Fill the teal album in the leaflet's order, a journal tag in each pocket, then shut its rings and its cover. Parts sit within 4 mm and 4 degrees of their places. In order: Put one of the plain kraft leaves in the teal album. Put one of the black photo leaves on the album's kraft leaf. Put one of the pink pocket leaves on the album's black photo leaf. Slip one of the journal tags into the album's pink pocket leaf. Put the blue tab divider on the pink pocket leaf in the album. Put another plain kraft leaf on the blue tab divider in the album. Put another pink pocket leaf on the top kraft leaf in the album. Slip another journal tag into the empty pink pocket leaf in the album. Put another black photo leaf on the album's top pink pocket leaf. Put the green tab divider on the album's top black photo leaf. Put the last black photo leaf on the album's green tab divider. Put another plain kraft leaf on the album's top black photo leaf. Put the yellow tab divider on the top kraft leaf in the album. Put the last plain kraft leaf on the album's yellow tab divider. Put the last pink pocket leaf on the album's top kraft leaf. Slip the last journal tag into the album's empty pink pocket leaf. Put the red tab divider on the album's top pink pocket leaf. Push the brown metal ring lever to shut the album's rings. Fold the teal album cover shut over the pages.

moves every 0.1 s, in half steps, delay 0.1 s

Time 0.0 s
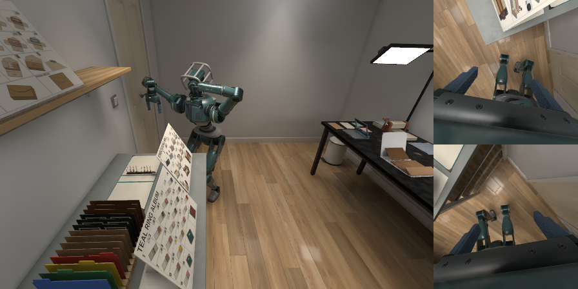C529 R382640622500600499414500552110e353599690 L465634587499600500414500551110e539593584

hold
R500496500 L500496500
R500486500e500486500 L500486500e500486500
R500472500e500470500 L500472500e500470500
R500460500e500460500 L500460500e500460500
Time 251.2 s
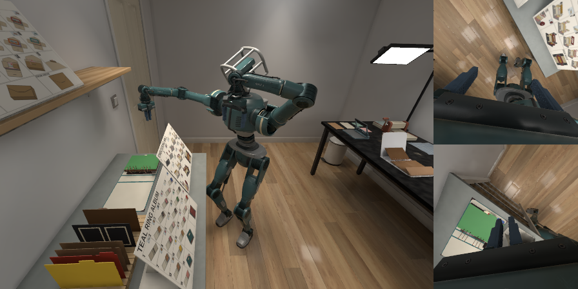C529 R381642581500600498559502581013e436605627 L526598475499600500429500571110e598557452

R501500494 B526523542
B532529552
B535533558
B536535561
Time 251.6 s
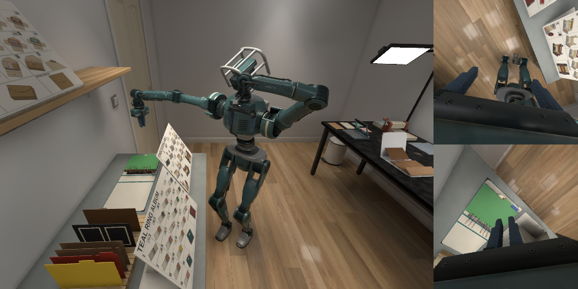C529 R379642542500600498548502588013e427605591 L536599456499600500420500561110e613557443

B535533559
B531528552
B524522541
B516515528
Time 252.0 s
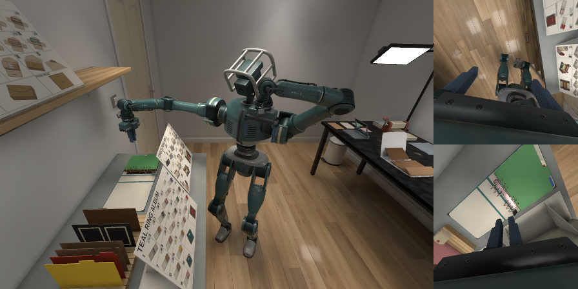C529 R384642492500600499532501595013e423605553 L554599434499600500411499546110e630557435

B508507513
B507503509
B515506520
B529512538
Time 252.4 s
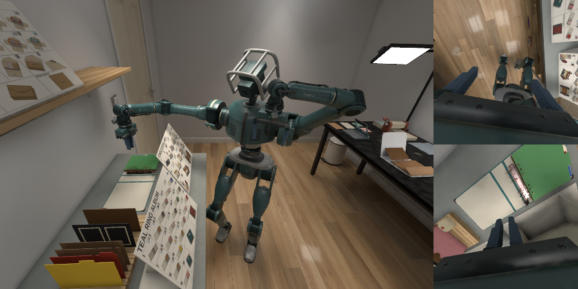C529 R387642480500600498528502596013e422605541 L559598430499600499409500542110e634557433

B541517554
B548521563
B551522567
B550521564
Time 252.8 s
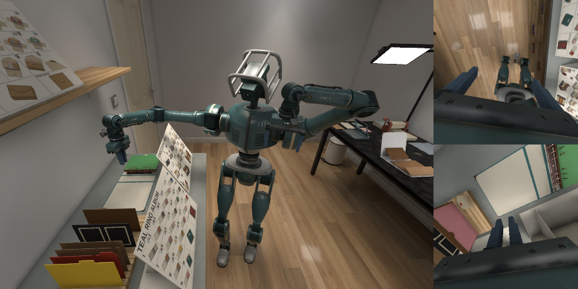C529 R395642433501600498511502599013e420605496 L573599412499600500404500527110e648557427

B544518556
B534515544
B521509529
hold
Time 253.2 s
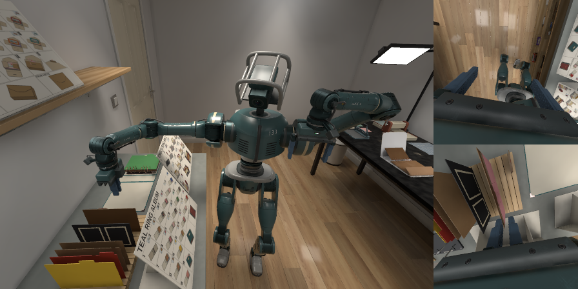C529 R410642389501600499496501600013e424605461 L589599396499600500401499511110e659557424

hold
hold
hold
hold
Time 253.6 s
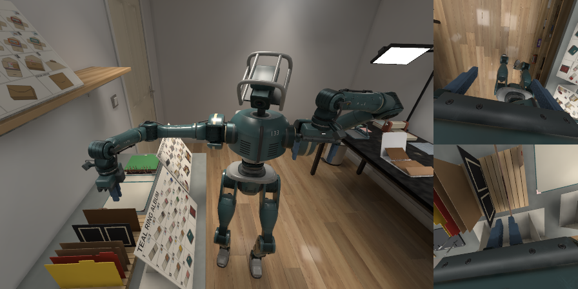C529 R410642389501600498495502600013e424605461 L590598397499600499401500511110e659557425

hold
hold
hold
hold
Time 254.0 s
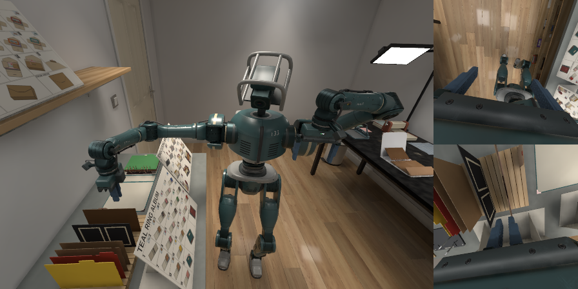C529 R411642388501600498495502600013e424605461 L590598397499600499401500511110e659557425

E497500
E481500
E452501
E418501
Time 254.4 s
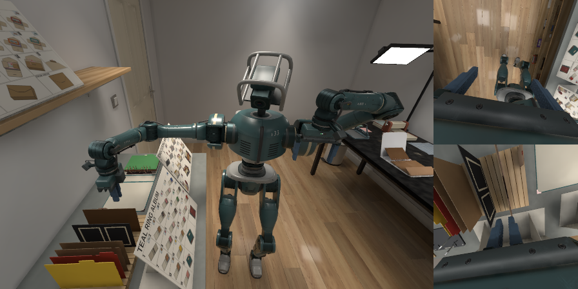C529 R411642388501600498495502600013e424605461 L590599397499600499401499511110e659557424

E388502
E369502
E364502
E374501
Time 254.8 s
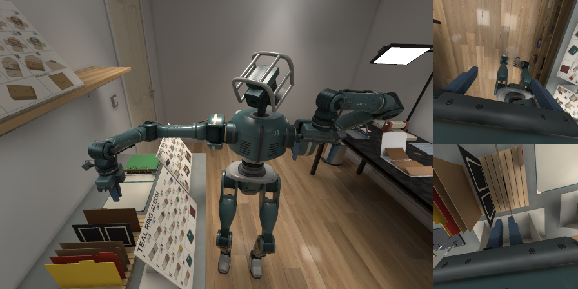C529 R411642388501600499495502600013e424605461 L590599397499600499401499511110e659557424

E398501
E434501
hold
hold
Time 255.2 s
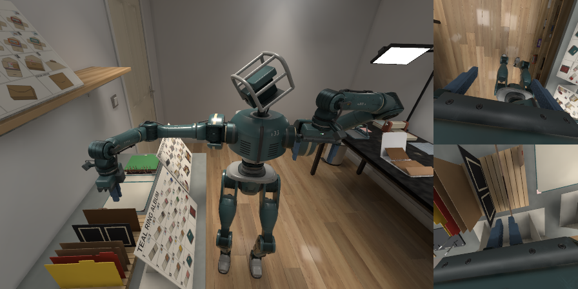C529 R411642388501600498495502600013e424605461 L590599397499600499401499511110e659557424

hold
hold
hold
hold
R492506490
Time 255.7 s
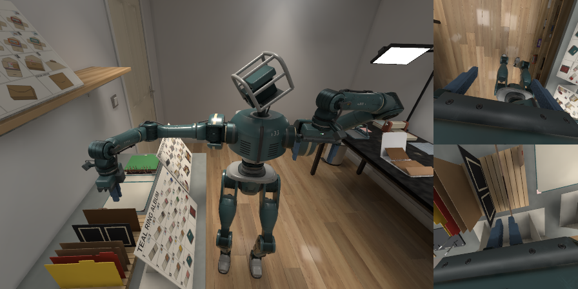C529 R411642388501600499495502600013e424605461 L590599397499600499401499511110e659557424

R482516479
R468528462
R458536451
R455544446500498502500
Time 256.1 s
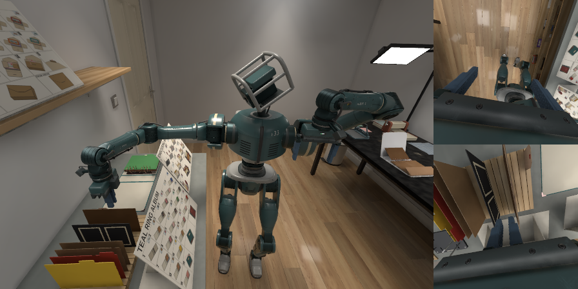C529 R405647381501600499495501600013e426605452 L590599397499600499401499511110e659557424

R459546449
R470546462
R483542475
R493538488
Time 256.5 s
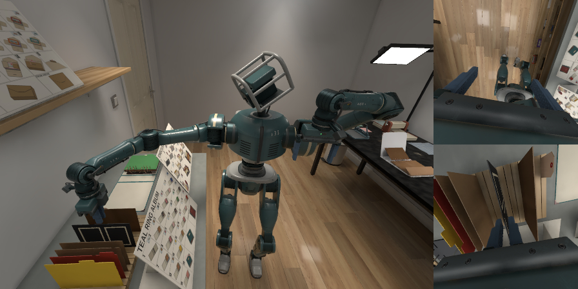C529 R398657372501600499494501600013e430607441 L590599396499600499401499511110e659557424

R497532495
R498522500
R500514500
hold
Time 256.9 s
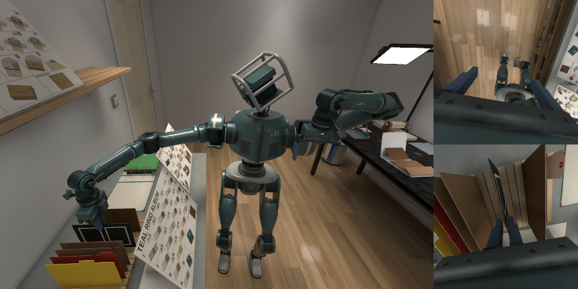C529 R398662372500600499494501600013e430609440 L590599397499600499401499511110e659557424

R500502500
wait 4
R500500502
hold
hold
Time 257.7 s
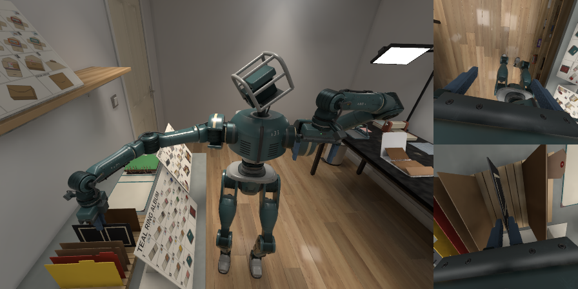C529 R398662372500600498494502600013e430609441 L590599397499600499401499511110e659557424

hold
R500500500500500500487
hold
hold
hold
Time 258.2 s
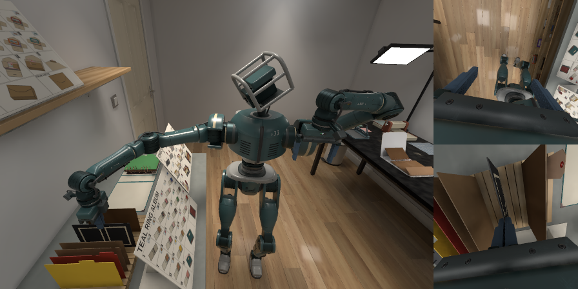C529 R398662372500600498494502600001e430609441 L590599397499600499401499511110e659557424

R500496500
R500488500
R500474500
R500460500
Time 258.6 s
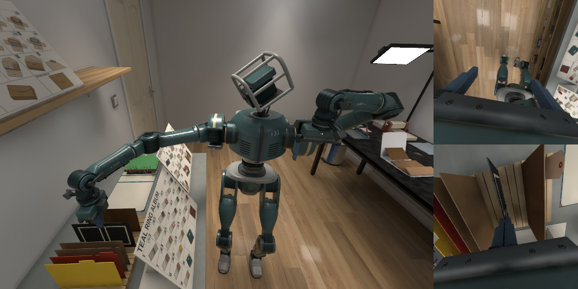C529 R398660372500600498494502600000e430608441 L590599396499600499401499511110e659557424

R500444498501500502500
R502426499501500506500
R506412499500500518500
R510402502498500534500
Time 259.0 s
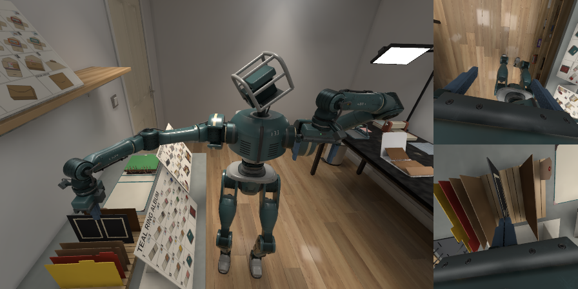C529 R398644372494600498494501600000e430603441 L590599396499600500401500511110e659557424

R512396501497500547500
R516394500497500555500
R518392500498500559500
R518390500498500561500e506464501
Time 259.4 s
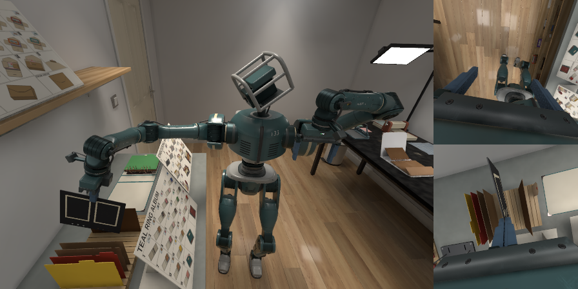C529 R402621372456590496494501600000e429597445 L590599397499600500401500511110e659557424

R518392500496500559500
R518394500497502555500
R516412500499502545500
R513436499500500533500
